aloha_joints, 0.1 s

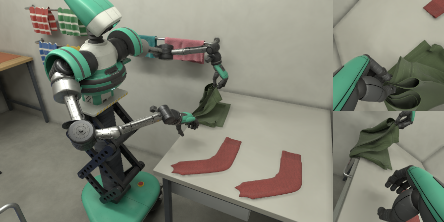R joints 52 34 -62 97 80 -47 -32, 470 35 292, 7 25 -97, 23 94 26, 45, tips 15 17 124, 21 77 125, 4 77 125, -13 77 122, -28 79 109. L joints 39 63 -24 93 64 -87 13, 490 412 360, -32 0 -95, -95 0 32, 0, tips 16 -40 125, 23 -54 127, 1 -51 125, -13 -47 122, -28 -49 109. Torso joints 292. Base. Camera 876 -881 976, -42 76 -50, 88 47 -4
[0.682, 1.102, -0.411, 1.623, 1.123, -1.512, 0.227, 0.00, 0.016, -0.040, 0.125, 0.023, -0.054, 0.127, 0.001, -0.051, 0.125, -0.013, -0.047, 0.122, -0.028, -0.049, 0.109, 0.901, 0.592, -1.085, 1.695, 1.396, -0.828, -0.551, 0.47, 0.015, 0.017, 0.124, 0.021, 0.077, 0.125, 0.004, 0.077, 0.125, -0.013, 0.077, 0.122, -0.028, 0.079, 0.109, 0.292, 0.000, 0.000, 0.000]

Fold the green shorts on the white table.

[0.780, 1.005, -0.481, 1.492, 1.063, -1.561, 0.177, 0.00, 0.022, -0.086, 0.096, 0.017, -0.023, 0.111, 0.005, -0.039, 0.119, -0.013, -0.047, 0.122, -0.028, -0.050, 0.109, 0.901, 0.592, -1.085, 1.695, 1.397, -0.828, -0.552, 0.47, 0.015, 0.017, 0.124, 0.021, 0.077, 0.125, 0.004, 0.077, 0.125, -0.013, 0.078, 0.122, -0.027, 0.079, 0.109, 0.292, 0.000, 0.000, 0.000]
